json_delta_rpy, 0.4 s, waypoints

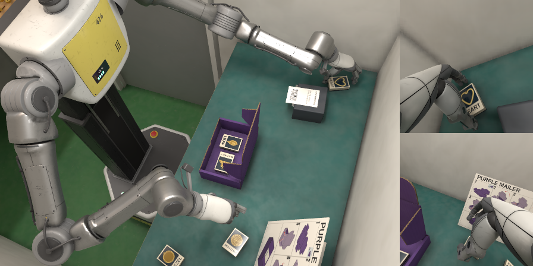R 592 -233 192, 1 34 -94, 100 -1 1, 42, tips 12 11 130, 16 91 132, 7 47 80, -11 43 71. L 802 425 34, -1 0 -100, -91 -41 1, 92, tips 10 3 134, 26 -105 136, 7 -106 135, -11 -43 71. Base. Camera 752 -485 1188, -29 39 -87, 91 39 -13

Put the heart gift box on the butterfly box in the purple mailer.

{"right": {"position": {"x": -0.6, "y": 0.1, "z": 0.4}, "rotation": {"roll": 0.1, "pitch": -0.1, "yaw": 0.0}, "thumb": {"thumb_x": -0.5, "thumb_y": -0.7, "thumb_z": -0.2}, "index": {"index_x": 0.0, "index_y": -0.1, "index_z": 0.0}, "middle": {"middle_x": 0.0, "middle_y": 0.1, "middle_z": -0.1}, "ring": {"ring_x": 0.0, "ring_y": -0.1, "ring_z": 0.1}}, "left": {"position": {"x": 0.2, "y": 0.3, "z": -16.3}, "rotation": {"roll": 0.2, "pitch": -0.2, "yaw": 0.0}, "thumb": {"thumb_x": 0.3, "thumb_y": 0.1, "thumb_z": 0.0}, "index": {"index_x": -0.3, "index_y": -0.6, "index_z": 0.0}, "middle": {"middle_x": 0.0, "middle_y": 0.5, "middle_z": 0.0}, "ring": {"ring_x": 0.0, "ring_y": 0.0, "ring_z": 0.1}}, "base": {"forward": 0.1, "left": 0.0, "turn_left": 0.0}}
